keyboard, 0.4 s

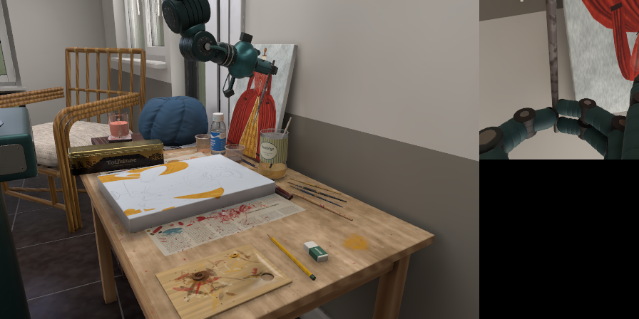R 91 57 1030, 79 24 57, -55 -14 82, 0, tips 0 -13 129, 35 86 142, 12 5 131, -12 5 131, -35 86 142. Camera 388, 0 31 95, 100 -1 0

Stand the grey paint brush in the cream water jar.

> d22 f2 w19 k4 q1 l4
